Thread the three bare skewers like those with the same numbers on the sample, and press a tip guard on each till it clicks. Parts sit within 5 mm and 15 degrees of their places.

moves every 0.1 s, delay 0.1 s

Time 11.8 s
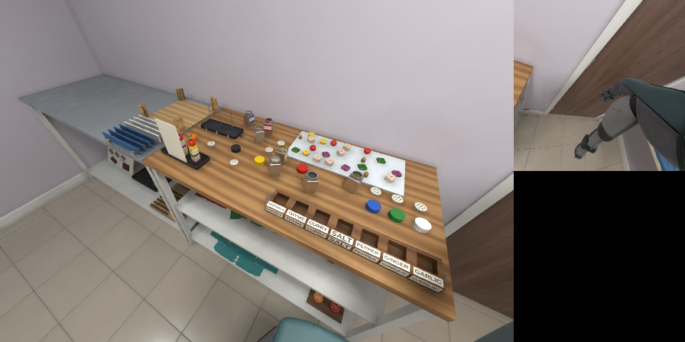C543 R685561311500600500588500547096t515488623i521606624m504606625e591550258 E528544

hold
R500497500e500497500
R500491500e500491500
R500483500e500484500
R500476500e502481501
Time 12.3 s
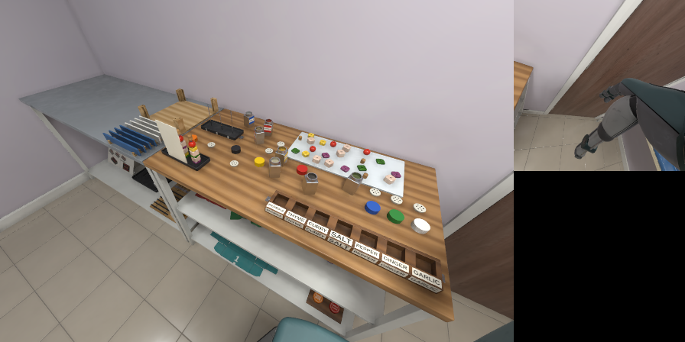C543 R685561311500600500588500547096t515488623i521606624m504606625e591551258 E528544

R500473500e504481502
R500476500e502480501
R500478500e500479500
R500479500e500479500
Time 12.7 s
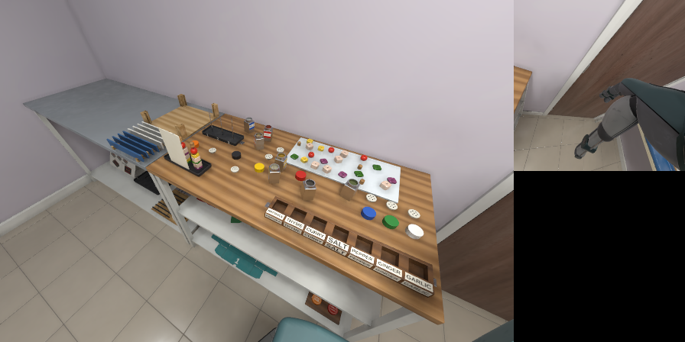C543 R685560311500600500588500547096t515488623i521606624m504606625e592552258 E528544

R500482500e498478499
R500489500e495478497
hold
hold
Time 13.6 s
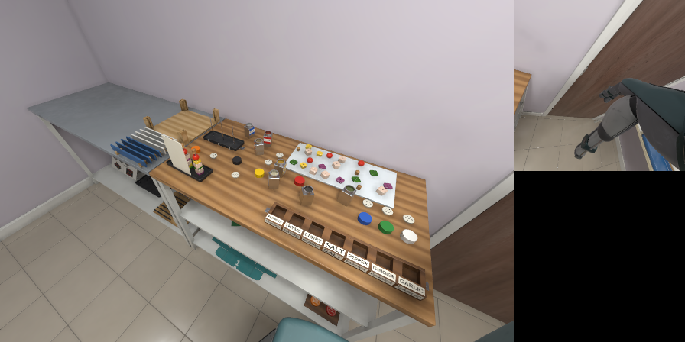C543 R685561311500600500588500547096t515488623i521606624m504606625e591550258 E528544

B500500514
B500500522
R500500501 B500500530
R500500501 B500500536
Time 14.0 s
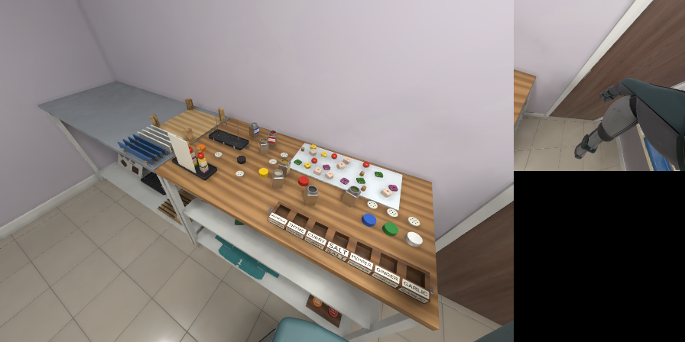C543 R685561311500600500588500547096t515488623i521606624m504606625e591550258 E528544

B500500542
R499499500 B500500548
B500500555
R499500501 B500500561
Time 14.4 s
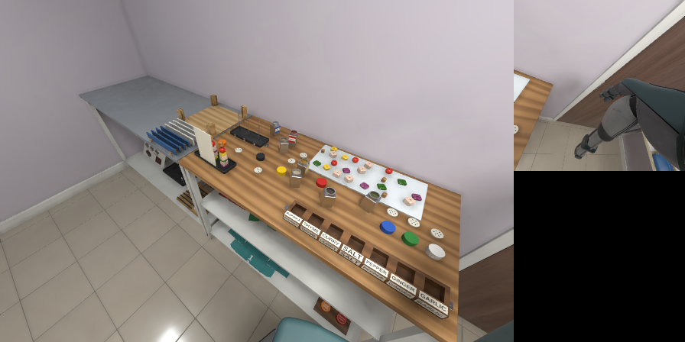C543 R685561312500600500588500547096t515488623i521606624m504606625e591550258 E528544

B500500566
B500500570
B500500574
B500500577
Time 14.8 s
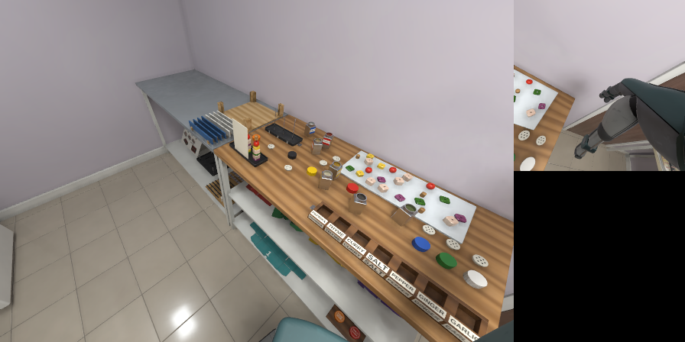C543 R684561312500600500588500547096t515488623i521606624m504606625e591550258 E528544

B500500580
B500500583
B500500585
R499500501 B500500585
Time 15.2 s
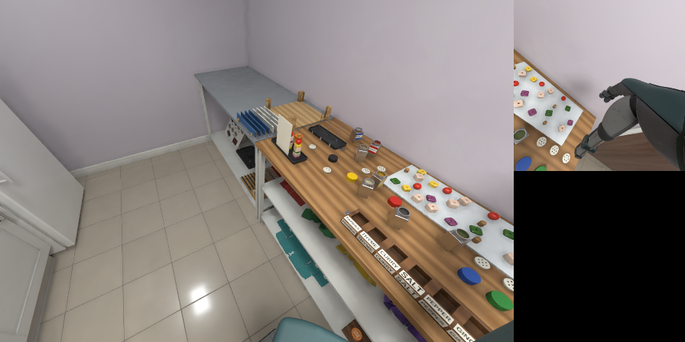C543 R684561312500600500588500547096t515488623i521606624m504606625e591550258 E528544

B500500585
B500500586
B500500586
B500500583
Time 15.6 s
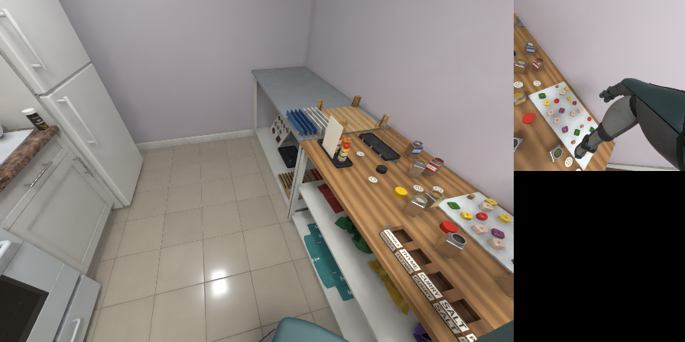C543 R684561312500600500588500547096t515488623i521606624m504606625e591550258 E528544

B500500581
B500500577
B500500574
R500499500 B500500570
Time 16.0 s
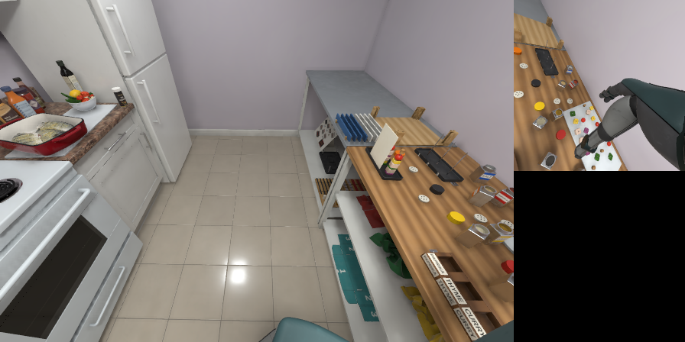C543 R684561312500600500588500547096t515488623i521606624m504606625e591550258 E528544

B500500566
R500500500 B500500561
B500500555
R500500500 B500500549
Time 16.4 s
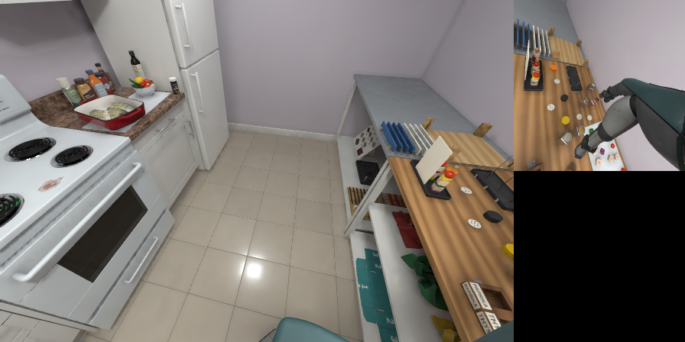C543 R684561312500600500588500547096t515488623i521606624m504606625e590550259 E528544

B500500542
R501500499 B500500536
B500500529
B500500522
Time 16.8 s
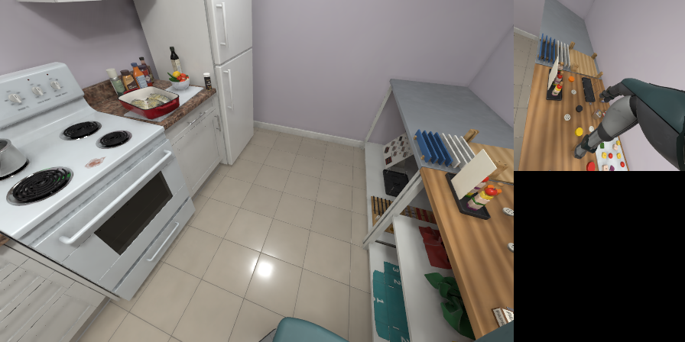C543 R685561312500600500588500547096t515488623i521606624m504606625e591550258 E528544

B500500514
R500500499 B500500507
hold
hold
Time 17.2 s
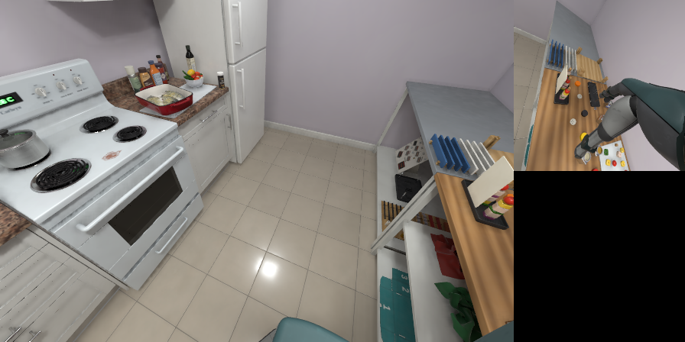C543 R685561311500600500588500547096t515488623i521606624m504606625e591550258 E528544

hold
R500500500 B501500500
B507500500
B516500501
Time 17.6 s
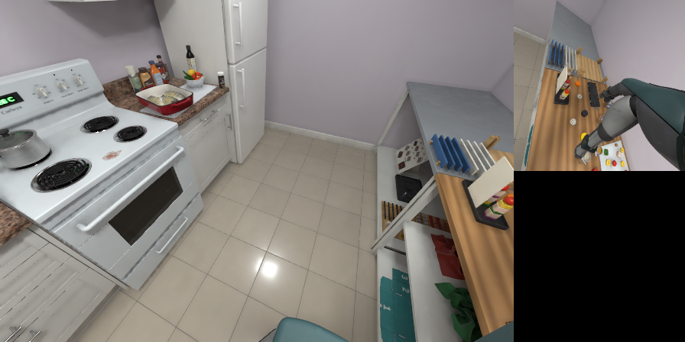C543 R685561311500600500588500547096t515488623i521606624m504606625e591550258 E528544

B527500501
B536500501
B545500501
B552500501
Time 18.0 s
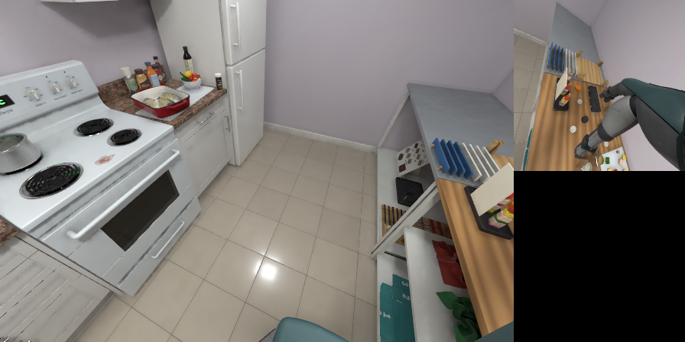C543 R685561311500600500588500547096t515488623i521606624m504606625e591550258 E528544

B559500502
B564500502
B568500502
B569500502
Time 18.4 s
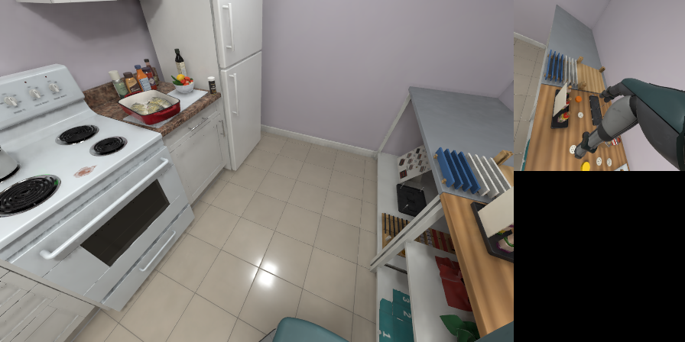C543 R685561311500600500588500547096t515488623i521606624m504606625e589550254 E528544

B570500502
B568500502
B565500502
B561500502
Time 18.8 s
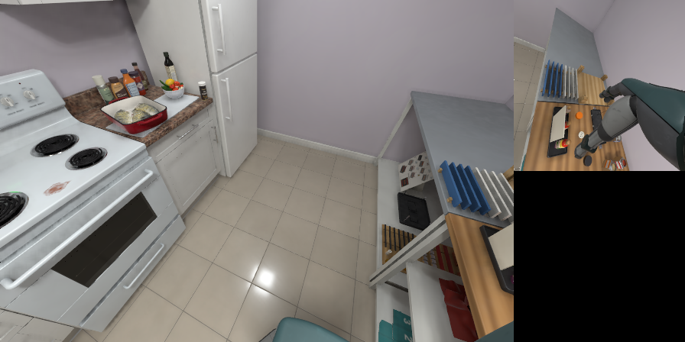C543 R685561311500600500588500547096t515488623i521606624m504606625e589550254 E528544

B555500502
B548500501
B540500501
B531500501
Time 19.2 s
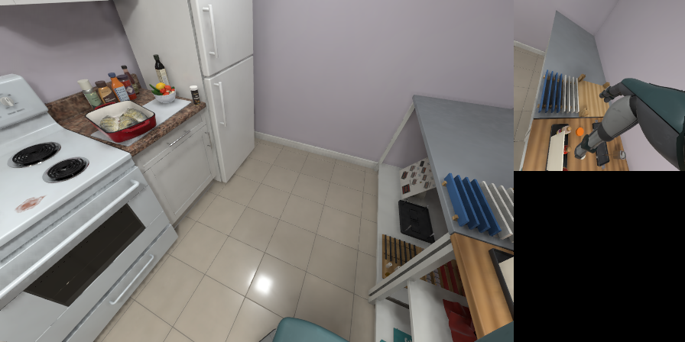C543 R685562311500600500588500547096t515488623i521606624m504606625e590550255 E528544

B521500501
B511500500
hold
hold
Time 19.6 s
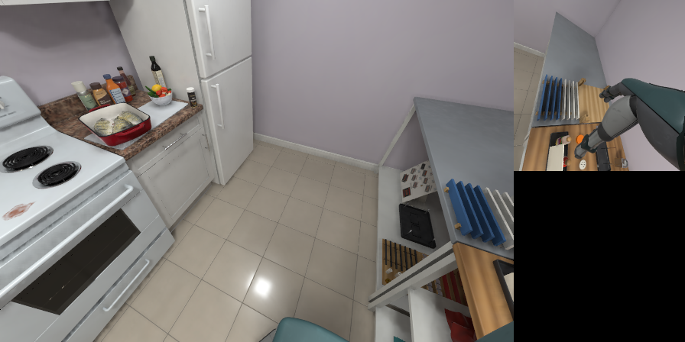C543 R685561311500600500588500547096t515488623i521606624m504606625e591550258 E528544

B501500499
B503500500
B504500500
B505500500
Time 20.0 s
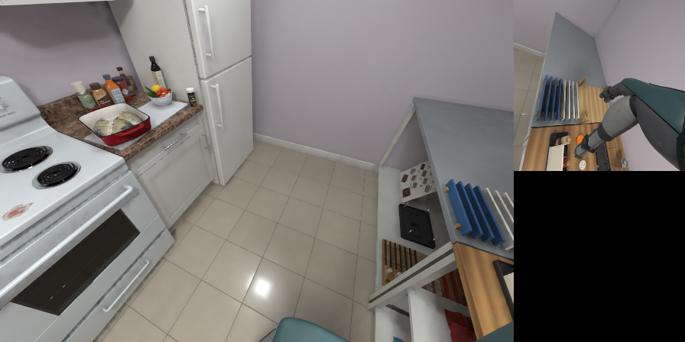C543 R685561311500600500588500547096t515488623i521606624m504606625e591550257 E528544

B506500500
B507500500
B507500500
B508500500
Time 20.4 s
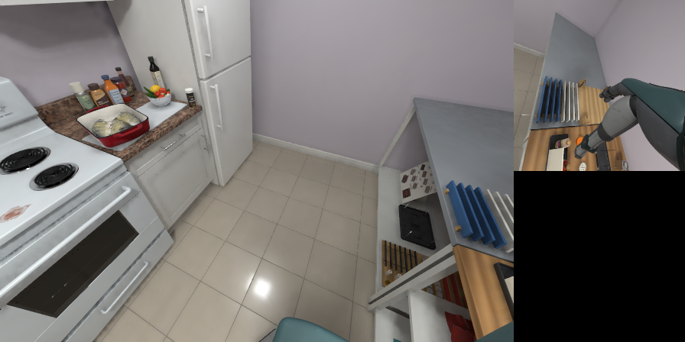C543 R685561311500600500588500547096t515488623i521606624m504606625e591550257 E528544

B508500500
B509500501
B509500501
B510500501
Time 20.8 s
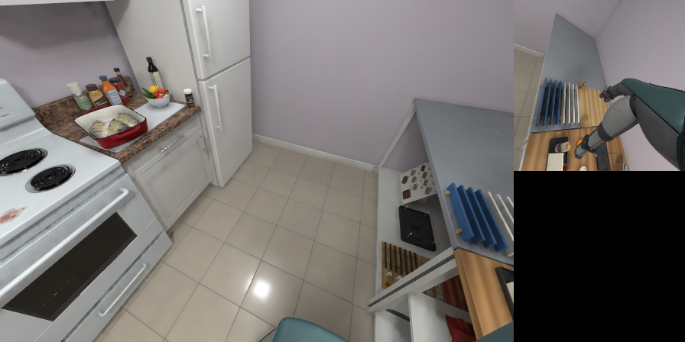C543 R685561311500600500588500547096t515488623i521606624m504606625e591550257 E528544

B511500500
B511500500
B511500500
B511500500
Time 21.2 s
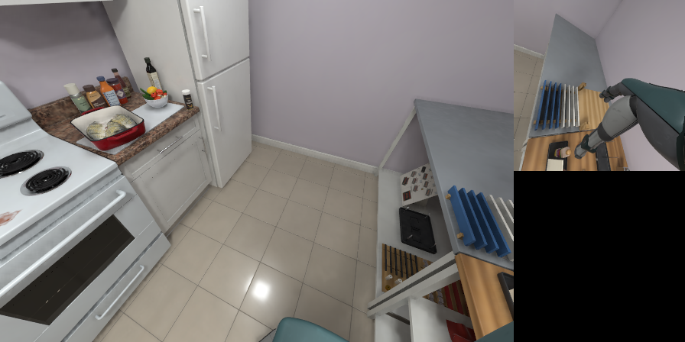C543 R685561311500600500588500547096t515488623i521606624m504606625e590550257 E528544

B511500500
B511500500
B510500501
B510500501
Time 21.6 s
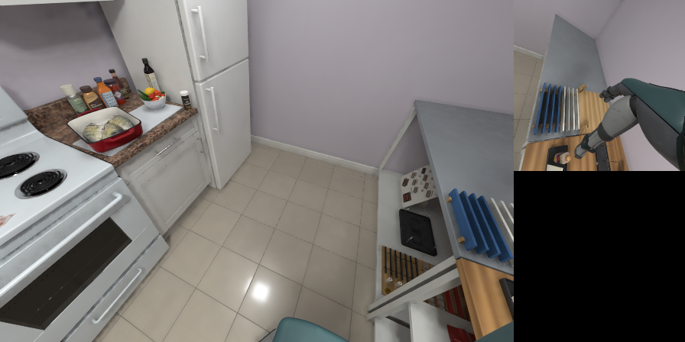C543 R685561311500600500588500547096t515488623i521606624m504606625e591550257 E528544

B510500500
B510500500
B510500500
B509500500
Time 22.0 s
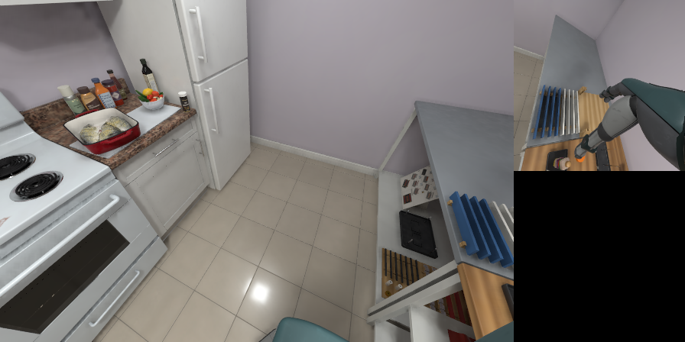C543 R685561311500600500588500547096t515488623i521606624m504606625e590550257 E528544

B508500500
B507500500
B507500500
B506500500
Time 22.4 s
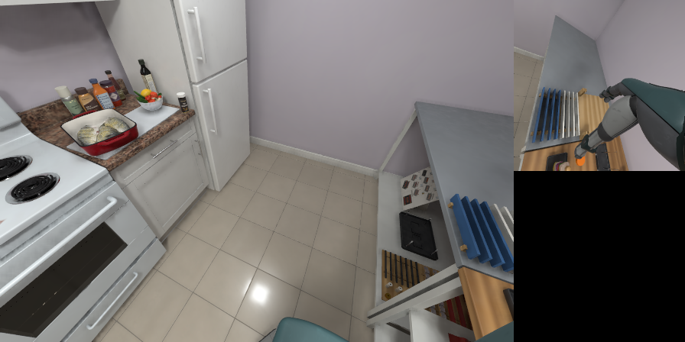C543 R685561311500600500588500547096t515488623i521606624m504606625e591550257 E528544

B505500500
B505500500
B504500500
hold
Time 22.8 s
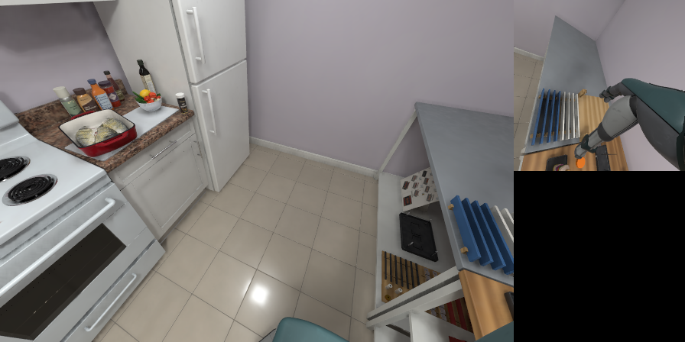C543 R685561311500600500588500547096t515488623i521606624m504606625e591550257 E528544

B501500500
hold
hold
hold
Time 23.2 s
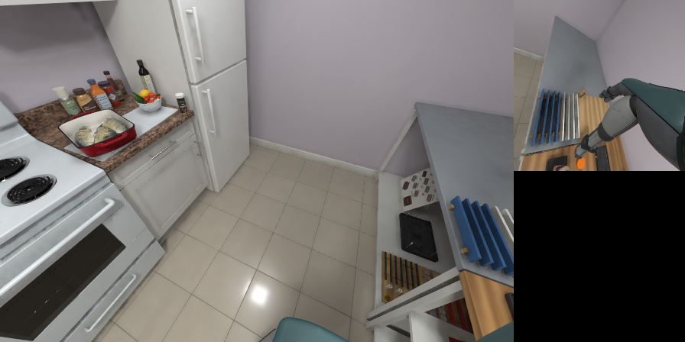C543 R685561311500600500588500547096t515488623i521606624m504606625e591550258 E528544

hold
hold
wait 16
B500500498
B500500492
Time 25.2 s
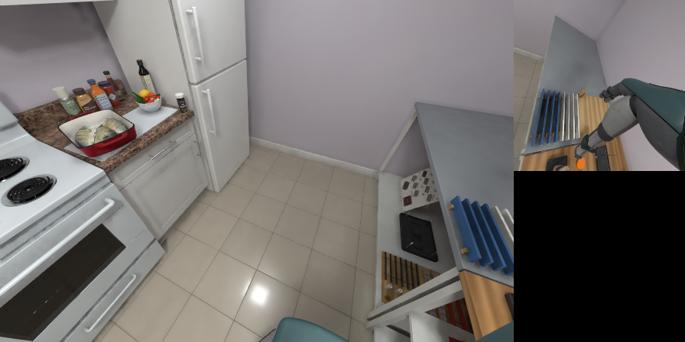C543 R685561311500600500588500547096t515488623i521606624m504606625e591550258 E528544

B500500482
B500500472
R501500499 B500500462
B500500454
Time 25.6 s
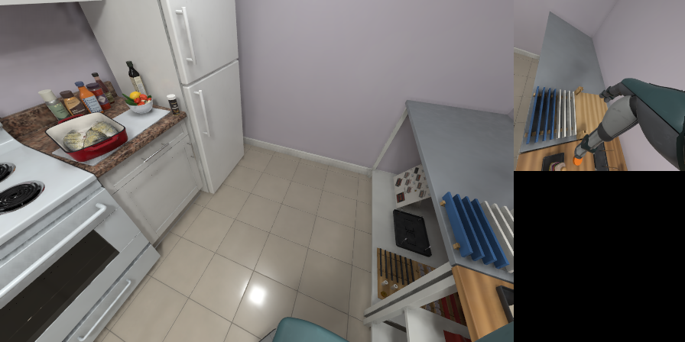C543 R685561311500600500588500547096t515488623i521606624m504606625e591550257 E528544

B500500447
R500500499 B500500440
B500500433
B500500428
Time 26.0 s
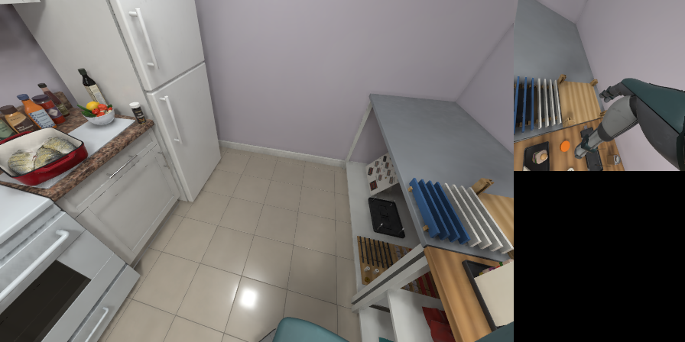C543 R685561311500600500588500547096t515488623i521606624m504606625e592550256 E528544

B500500424
B500500421
R501500499 B500500418
B500500417
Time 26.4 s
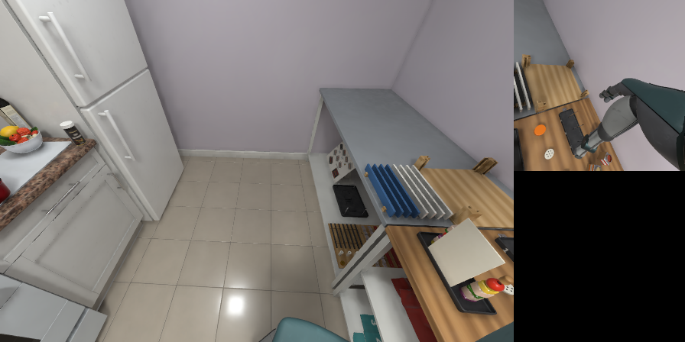C543 R685561311500600500588500547096t515488623i521606624m504606625e591550257 E528544

B500500417
B500500418
B500500421
B500500424
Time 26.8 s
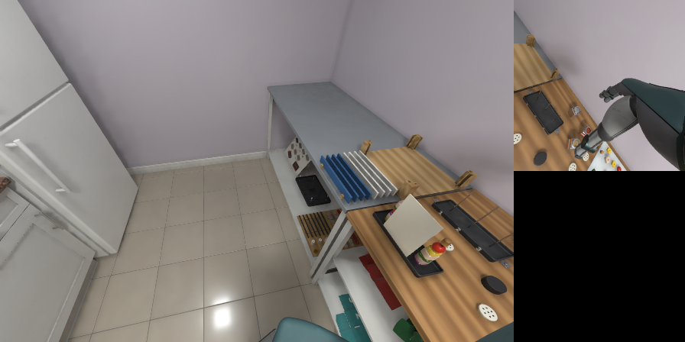C543 R685561311500600500588500547096t515488623i521606624m504606625e591550257 E528544

B500500429
B500500434
R499500500 B500500440
B500500447
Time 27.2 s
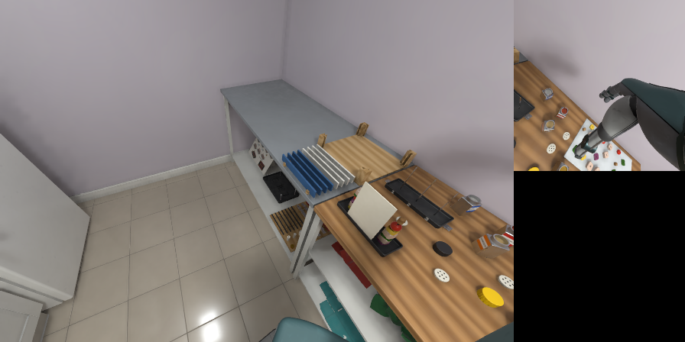C543 R685561311500600500588500547096t515488623i521606624m504606625e591550258 E528544

B500500455
R500499500 B500500464
R500500501 B500500474
B500500483
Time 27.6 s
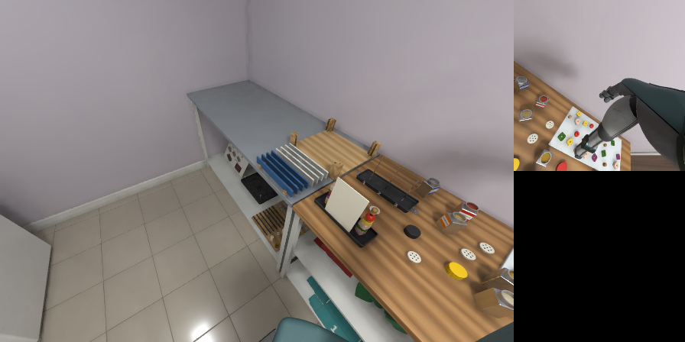C543 R685561311500600500588500547096t515488623i521606624m504606625e591550258 E528544

R499500501 B500500492
hold
hold
hold
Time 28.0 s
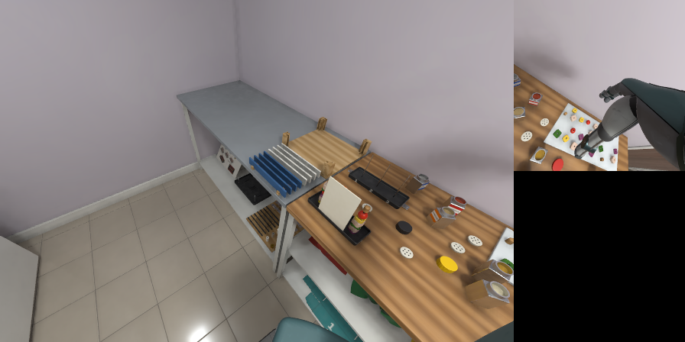C543 R685561311500600500588500547096t515488623i521606624m504606625e591550258 E528544

hold
E496500
E478500
E449500
E415500
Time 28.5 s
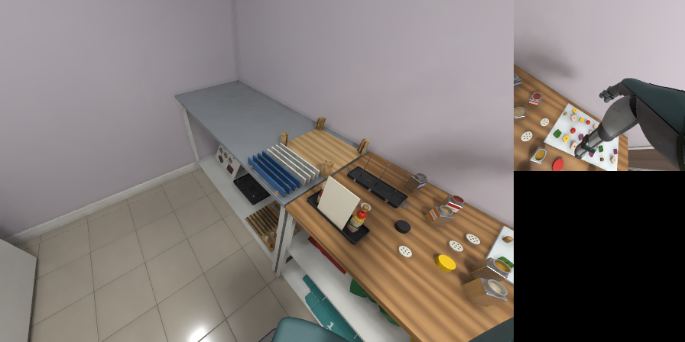C543 R683561315500600500587500549096t515488623i521606624m504606625e590550260 E527544

E384501
E361501
E350501
E350501
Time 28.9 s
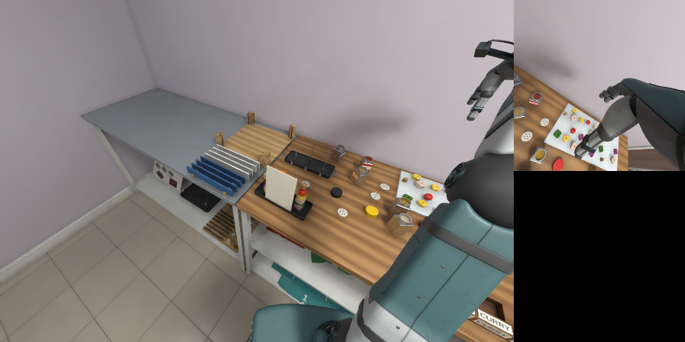C544 R630561385500600500559500581096t515488623i521606624m504606625e569550296 E502544

E362501
E385500
E417500
hold
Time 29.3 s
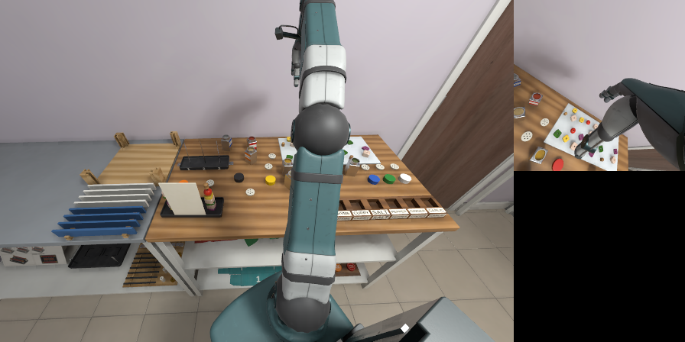C544 R518561433500600500503500600096t515488623i521606624m504606625e518550325 E468544

hold
hold
hold
hold
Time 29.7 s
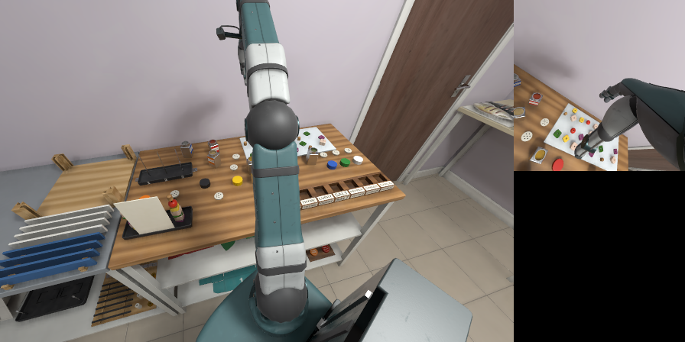C544 R484561434500600500487500599096t515488623i521606624m504606625e502550327 E458544

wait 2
R498503498498501501500
R496506495495503502500
R492511491492505504500
R489515487489508505500
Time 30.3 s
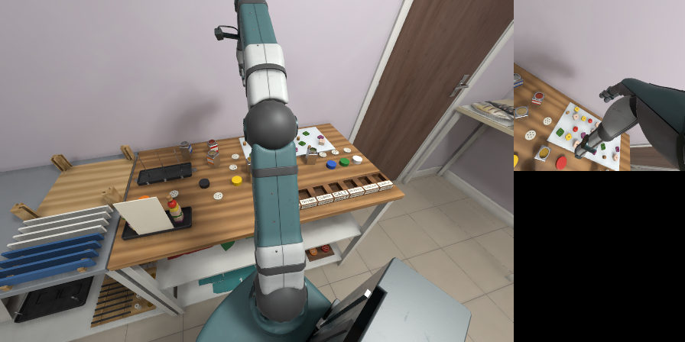C544 R483563433499600497488503599096t515488623i521606624m504606625e502550328 E458544

R487518485487509505500
R487520484486510504500
R487520484485510504500
R486520484485510503500
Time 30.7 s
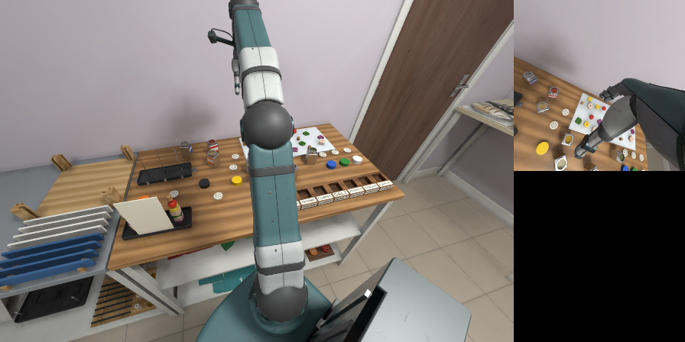C544 R478570426491597480500521598096t515488623i521606624m504606625e500551329 E458544

R486520484486510502500
R486520484486511501500
R486520482486511500500
R486521483486511500500
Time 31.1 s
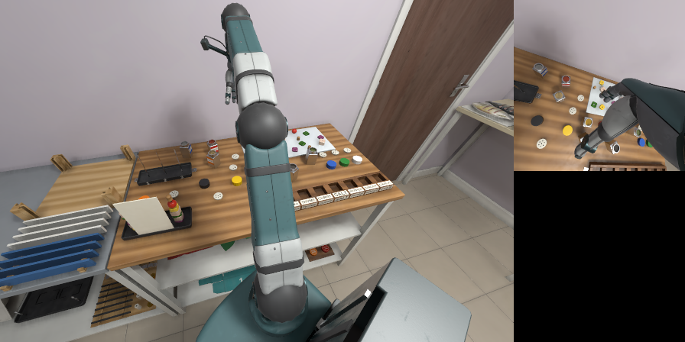C544 R471579418482590460516543589096t515488623i521606624m504606625e497553331 E458544

R486521483486511499500
R485521483486511498500
R485521483486511497500
R486521482486511496500
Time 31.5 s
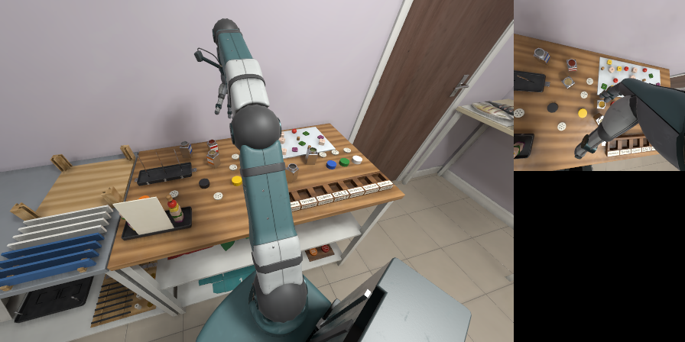C544 R465588409476580446531559574096t515488623i521606624m504606625e494555333 E458544

R486522482486511495500
R486521483487510494500
R486521483488510494500
R487519484489509493500
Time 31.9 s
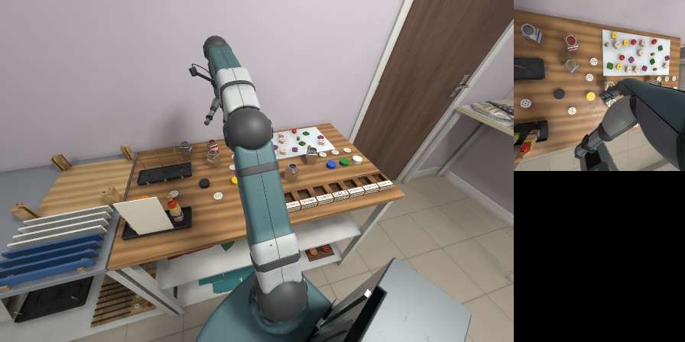C544 R459596402473572436545568557096t515488623i521606624m504606625e491557334 E458544

R490514487492507494500
R493510491494505496500
R496506495496502497500
R498503498498501499500
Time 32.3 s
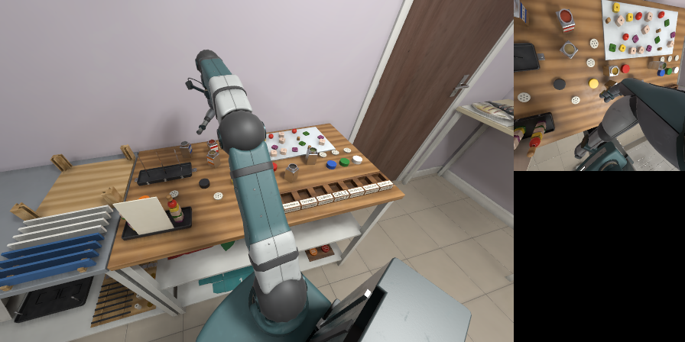C544 R455602396471566430557570543096t515488623i521606624m504606625e487559335 E458544

hold
hold
hold
hold
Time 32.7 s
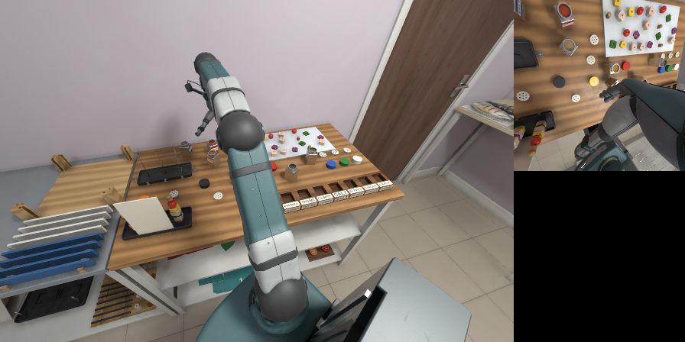C544 R454603396472565429558570541096t515488623i521606624m504606625e487559336 E458544

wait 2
Ri499500500m500493500
Ri497500500m500467494
Ri495500500m501444473
Ri495500500m502448457
Rm502471460
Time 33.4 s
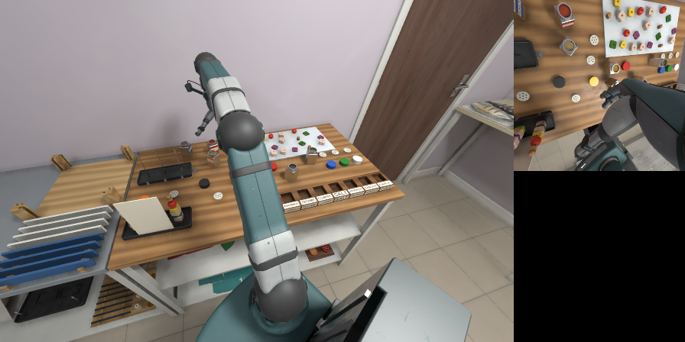C544 R454603396472565429558570541080t515488623i517605624m504561610e487559336 E458544

hold
Rm500498491
Rm500500494
hold
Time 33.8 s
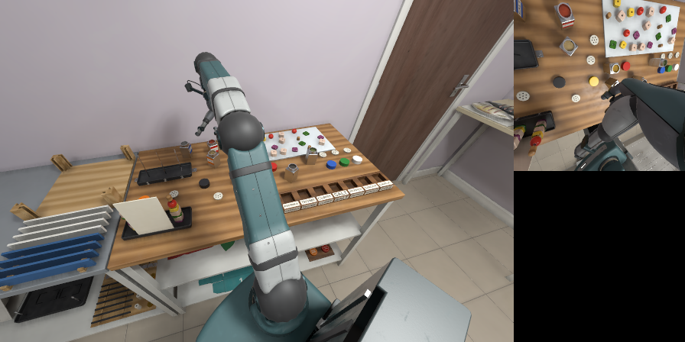C544 R454603396472565429558570541072t515488623i515605624m506543578e487559336 E458544

hold
R506503503502500501500t500510501i500485501
R513507508503499503500t500512501i500483498
R525513515506498505500t500513501i500485496
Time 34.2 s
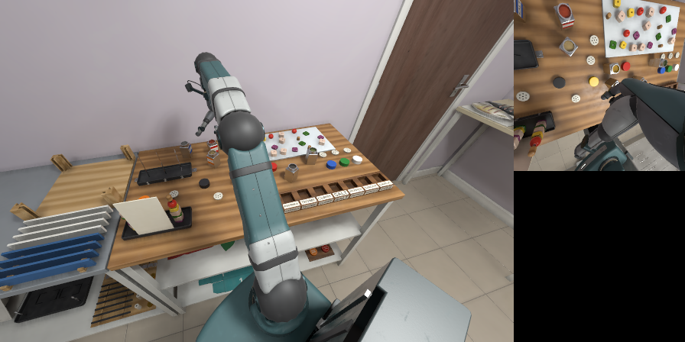C544 R455603396471565430557570542068t515490624i515602625m506544574e488559335 E458544

R534519520509497506500t500510497i501486483
R539521523511496506500t500511490i501488485
R540521524512496506500t500513483i500494490
R539522524513495505500t500510485i500498496
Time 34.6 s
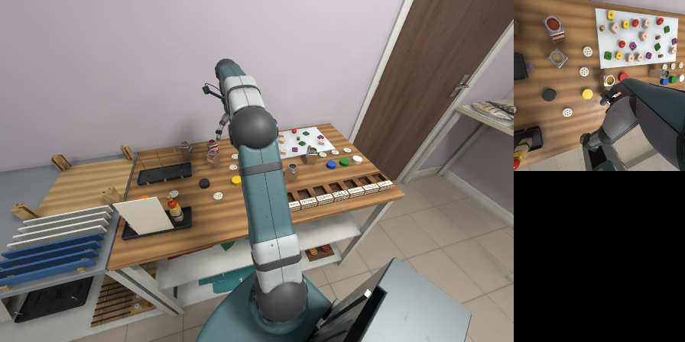C544 R468611405469571436550569552039t515506622i516578611m506544574e495555334 E458544

R540523524513495503500t500504498i500499499
R540522524513495502500t500509501i502489496m500500498
R540522525513494501500t500502499i500497499m500499500
R540522524514493500500t500510495i501492498m500500498
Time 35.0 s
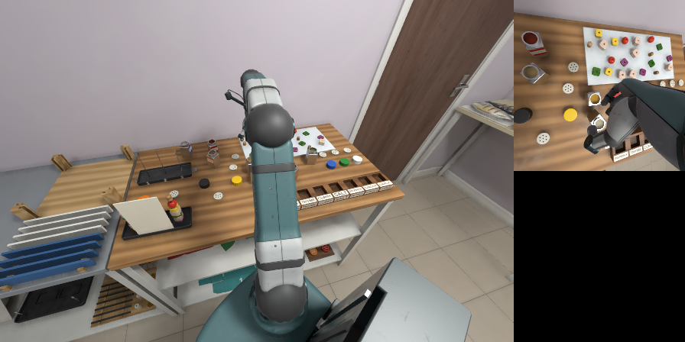C544 R485621416469579448542561567027t516517612i516574607m506544574e502554333 E458544

R541523524514494499500t500498496i499506502m500500501
R541522524513494498500
R541522525513493497500
R541523525513493496500
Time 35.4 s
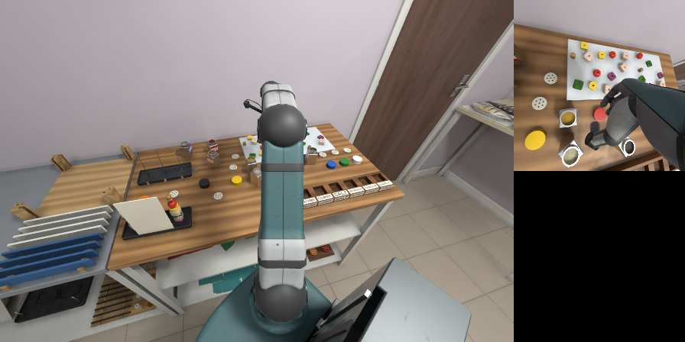C544 R503630426474588461535547581024t516520607i516574607m506544574e509555335 E458544

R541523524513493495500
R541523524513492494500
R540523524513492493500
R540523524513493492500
